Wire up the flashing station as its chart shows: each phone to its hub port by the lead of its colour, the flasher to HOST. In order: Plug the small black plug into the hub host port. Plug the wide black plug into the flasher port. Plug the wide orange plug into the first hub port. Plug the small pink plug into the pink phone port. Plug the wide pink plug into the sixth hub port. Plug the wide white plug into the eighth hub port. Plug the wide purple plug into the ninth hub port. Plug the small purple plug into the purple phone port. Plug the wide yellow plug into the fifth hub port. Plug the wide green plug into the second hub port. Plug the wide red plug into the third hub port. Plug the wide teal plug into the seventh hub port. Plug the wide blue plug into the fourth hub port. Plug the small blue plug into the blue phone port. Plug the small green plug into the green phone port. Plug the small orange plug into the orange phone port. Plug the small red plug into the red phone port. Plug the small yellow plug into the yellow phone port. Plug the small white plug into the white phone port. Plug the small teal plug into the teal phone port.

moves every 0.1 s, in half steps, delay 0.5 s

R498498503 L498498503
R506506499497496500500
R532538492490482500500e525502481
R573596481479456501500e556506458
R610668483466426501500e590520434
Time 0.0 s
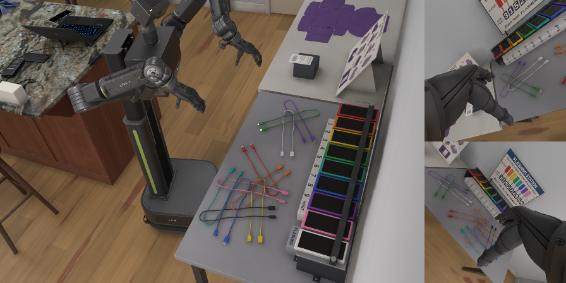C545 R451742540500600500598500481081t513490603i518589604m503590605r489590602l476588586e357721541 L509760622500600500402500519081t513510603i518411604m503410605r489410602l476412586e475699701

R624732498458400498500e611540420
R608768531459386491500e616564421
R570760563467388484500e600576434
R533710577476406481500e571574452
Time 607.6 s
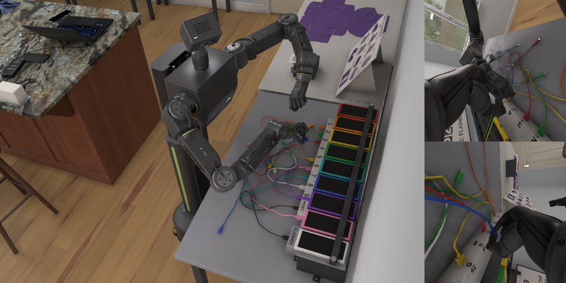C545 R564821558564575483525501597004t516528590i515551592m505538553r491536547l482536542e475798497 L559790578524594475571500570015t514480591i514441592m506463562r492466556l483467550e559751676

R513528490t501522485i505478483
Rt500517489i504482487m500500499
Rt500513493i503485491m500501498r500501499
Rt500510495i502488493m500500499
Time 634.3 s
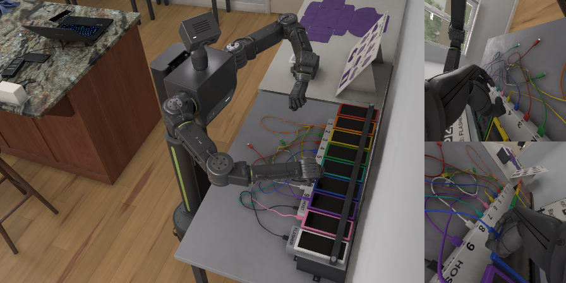C545 R559814498509599494538502593002t519529590i516549592m505538552r491536547l482535543e476766482 L559790578524594475571500570015t514480591i514441592m506463562r492466556l483467550e559751676

R505494494485498506500e517472508
R503496492496500502500t498523484i506476478e508478503
R505500491519500492500
R503506490539500482500
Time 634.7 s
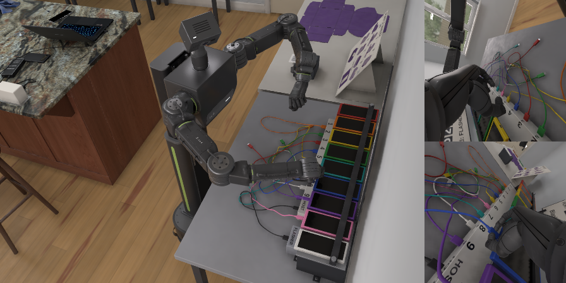C545 R559814498507599491534506594002t519529591i516549592m505538552r491536547l482535543e478765483 L559790578524594475571500570015t514480591i514441592m506463562r492466556l483467550e559751676

R503506490536502483500
hold
R502500494505502497500
R502496494496500502500
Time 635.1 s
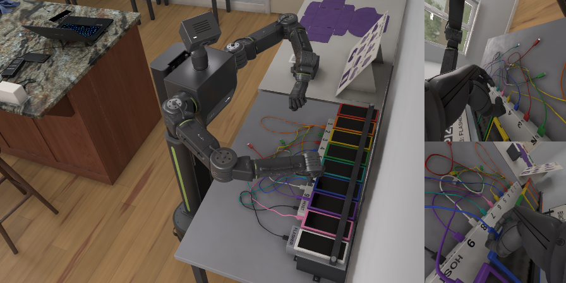C545 R559814498504599485532513594002t519529591i515549592m505538552r491536547l482535543e479762483 L559790578524594475571500570015t514480591i514441592m506463562r492466556l483467550e559751676

R502496494495500503500
hold
hold
R502498494
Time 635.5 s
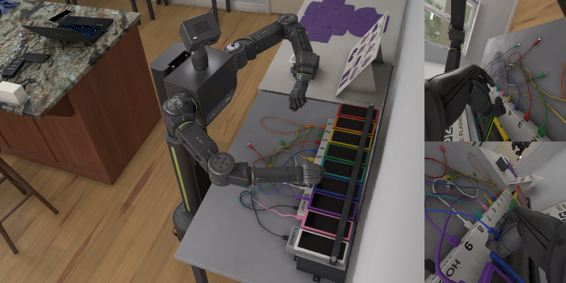C545 R560814498512599502533494594002t518529591i515549592m505538552r491536547l482535543e477766482 L559790578524594475571500570015t514480591i514441592m506463562r492466556l483467550e559751676

hold
hold
R501498496t498513493i503485490
R500498497t500501500i500499500
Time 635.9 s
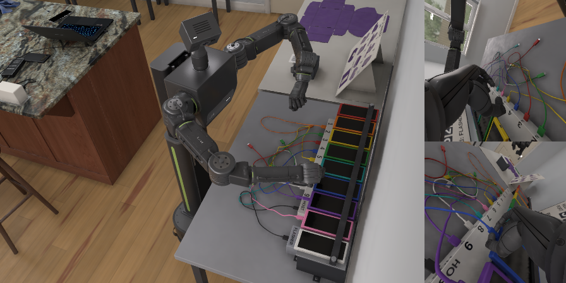C545 R560814498511599500533497594002t518529591i515549592m505538552r491536547l482535543e477766482 L559790578524594475571500570015t514480591i514441592m506463562r492466556l483467550e559751676

R498500499500500500500t500499500i500501500
R496500502t500498500i500502500
R488500506499504502500t500498500i500502500
R479500511496508502500t500497500i500503500
R472498513496512502500t498493500i499506500m500499504r500499503l500500502
R469498514496512502500t497495499m500498506l500499503
R477498510497510500500t497497499m500499507r500498506l501498505
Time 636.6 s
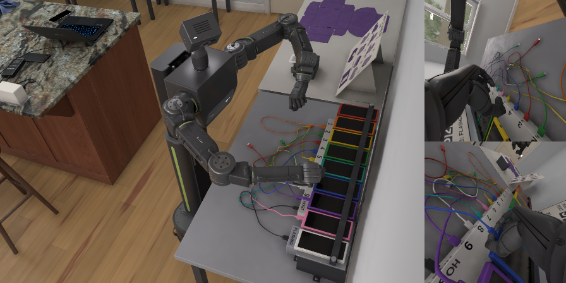C545 R560814498511599500533497594004t519528591i515550592m505538552r491536547l482535543e477766482 L559791577524594475571500570015t514480591i514441592m506463562r492466556l483467550e559751676

Rt498500500m500500505l500499503
R495500503m500500504r500500503l500500503
Rt499500500r500500502l500500502
Rm500500502r500500502
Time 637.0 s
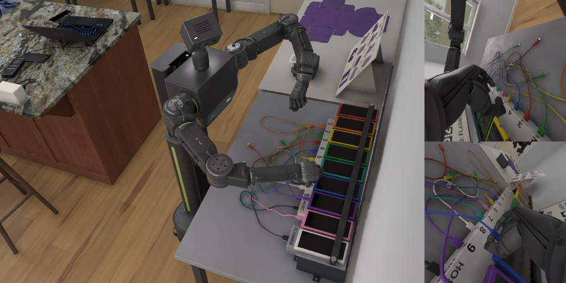C545 R557814499510599497537499593011t518523591i515555592m505537554r491535548l482535544e472765479 L559790577524594475571500570015t514480591i514441592m506463562r492466556l483467550e559751676

hold
Rt500505500i501494500l501500501
R498498503r500500501
hold
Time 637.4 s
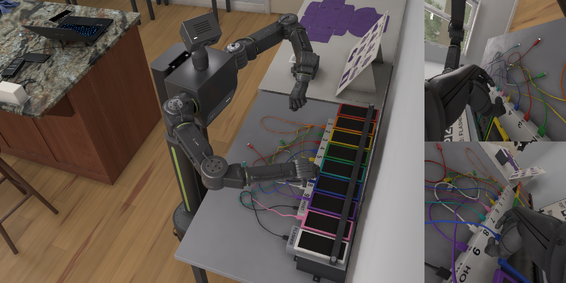C545 R555814500509599496540500591012t515522591i514557592m505536561r491534553l482533548e470765478 L559791577524594475571500570015t514480591i514441592m506463562r492466556l483467550e559751676

Ri500494500
Ri500494500
Rt499501500i500494500
R497498500t500502500i501494499
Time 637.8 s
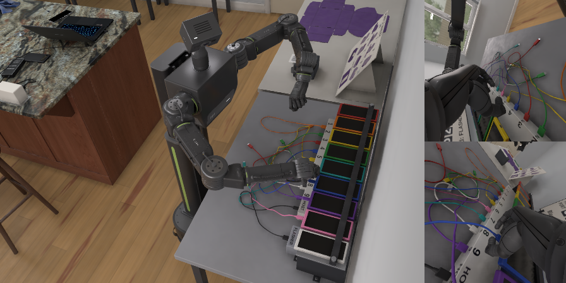C545 R555814500509599496540500592007t515525591i515553592m505536562r492534555l482533550e470765478 L559790577524594475571500570015t514480591i514441592m506463562r492466556l483467550e559751676

Rt500504500
Rt500504500
Rt500500499i500499500
R498498499t500506497i501493496m500500499r500500499l500500499
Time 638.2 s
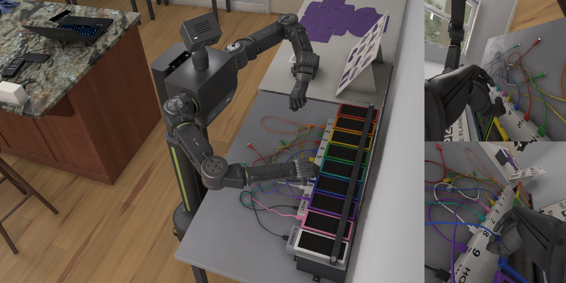C545 R555814501509599496540500592002t515527591i515546592m505536562r492534556l482533550e470765478 L559790578524594475571500570015t514480591i514441592m506463562r492466556l483467550e559751676

R500498497t502513493i503488491m500500497r500500497l500500498
R504498495t502517490i504484487
R509496495t502517490m500500497l501500498
R512498494500500500500m500500497r500500498l501500498
R513500493r500500498
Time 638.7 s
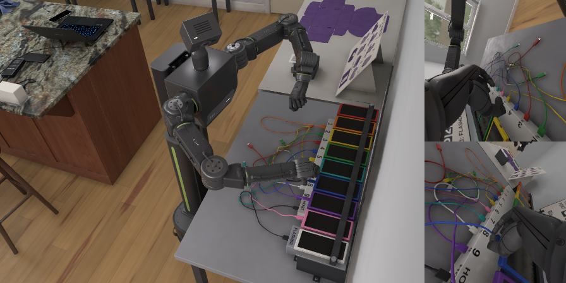C545 R555814501509599496540500592000t515529591i516543592m505536562r492534556l482533550e470765478 L559790577524594475571500570015t514480591i514441592m506463562r492466556l483467550e559751676

R513502493m500500497r500500498l500500498
R513500493r500500498l500500498
R512498491e512492504
Rm500500498r500500498l500501498
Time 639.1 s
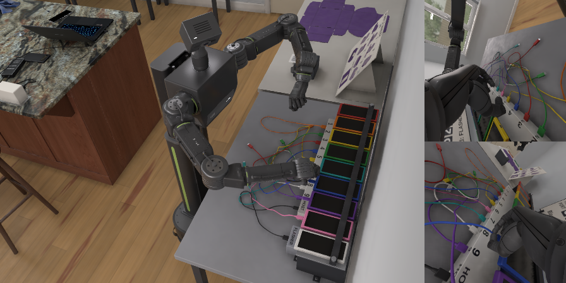C545 R555814501509600496540500592000t515531590i516542591m505536559r492534553l483533547e471765479 L559790578524594475571500570015t514480591i514441592m506463562r492466556l483467550e559751676

hold
hold
Rm500501499r500501499l500501499
hold
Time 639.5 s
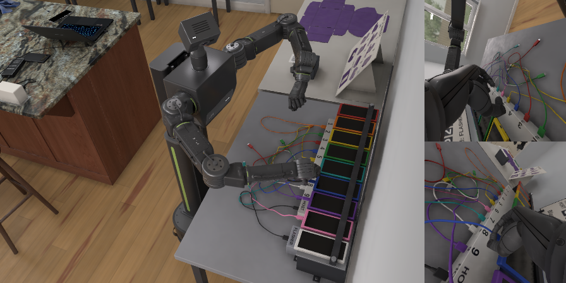C545 R556815500509600496540500592000t517531590i516542591m506537556r492534550l482533545e473765479 L558790578524594475571500570015t514480591i514441592m506463562r492466556l483467550e559751676

Ri504485488
R502500497t499510494i502491492m500500501r500500501l500500501
R497500500500500500500t498499500i500504498m500499504r500499503l500499503
R496500502t497492501i498513500m500500506r500499507l500499504
R493496502t497490502i498514500l500499503
